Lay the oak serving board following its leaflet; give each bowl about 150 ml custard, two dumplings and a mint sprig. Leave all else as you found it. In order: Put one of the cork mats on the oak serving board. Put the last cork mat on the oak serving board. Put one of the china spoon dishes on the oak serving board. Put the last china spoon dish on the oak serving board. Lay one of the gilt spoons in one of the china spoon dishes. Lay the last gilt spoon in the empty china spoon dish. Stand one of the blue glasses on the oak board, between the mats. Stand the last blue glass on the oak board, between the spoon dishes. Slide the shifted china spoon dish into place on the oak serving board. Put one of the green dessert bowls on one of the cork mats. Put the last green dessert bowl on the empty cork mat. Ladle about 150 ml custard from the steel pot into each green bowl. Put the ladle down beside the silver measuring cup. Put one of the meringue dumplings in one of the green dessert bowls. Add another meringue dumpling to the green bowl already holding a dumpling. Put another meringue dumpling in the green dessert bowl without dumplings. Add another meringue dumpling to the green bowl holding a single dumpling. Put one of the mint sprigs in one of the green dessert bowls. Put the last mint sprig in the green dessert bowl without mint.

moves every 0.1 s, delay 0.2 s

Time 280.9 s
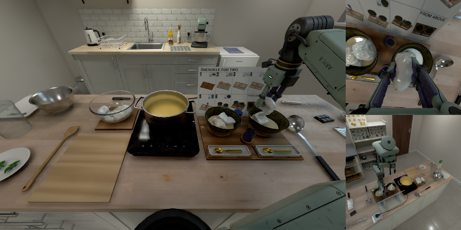C540 R599579359508599511598491516032e579549269 E500540

R519509497500503499500
R511512498
R504519499
R501525500
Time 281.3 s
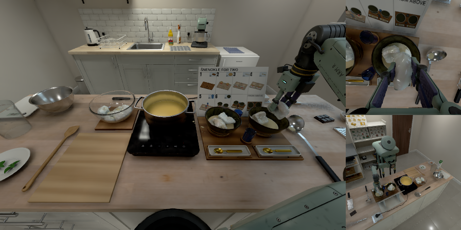C540 R609583357509599510599490509032e580552268 E500540

R500526501
R499523500
R499519500
R500515500
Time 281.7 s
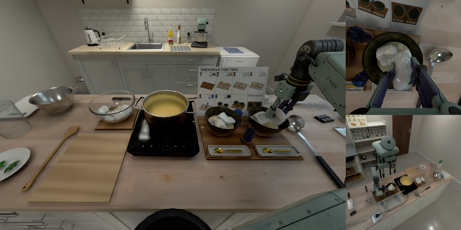C540 R610593357510599510599489510032e583556266 E500540

R500510500
R500505500
hold
R500500500
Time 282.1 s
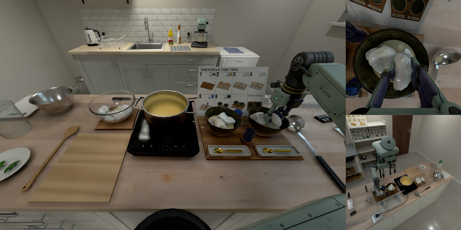C540 R610598357510599510599489509032e583558265 E500540

hold
hold
R500500500500500500514
hold
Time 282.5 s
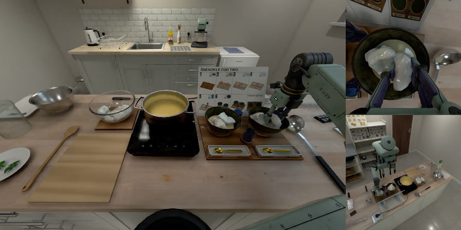C540 R610599357510599510599489510032e584558265 E500540

hold
hold
hold
hold
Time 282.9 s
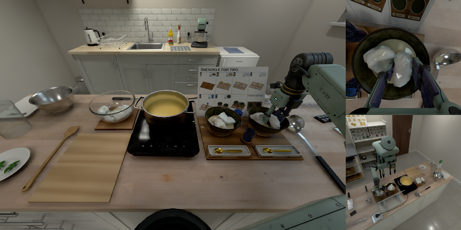C540 R610599357510599510599489510046e584558265 E500540

R500496500
R500488500
R500482500
R500481500
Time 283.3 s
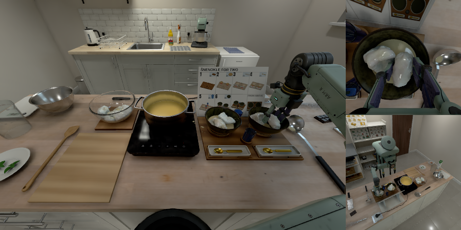C540 R610598357510599510599489510046e583557265 E500540

R500485500
R500489500
R500493500
R500496500
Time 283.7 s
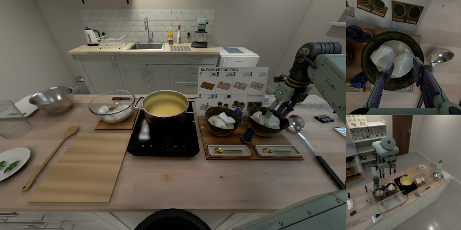C540 R610591357510599510599489510046e582554267 E500540

R500498500
hold
hold
hold
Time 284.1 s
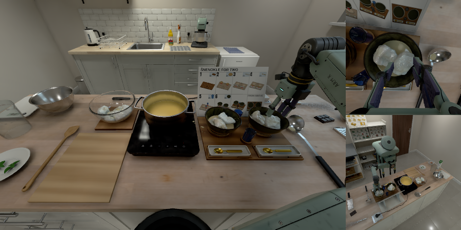C540 R610589357510599510599489509046e582554267 E500540

hold
R491495497500500500523
R480490494
R465488489500499500500
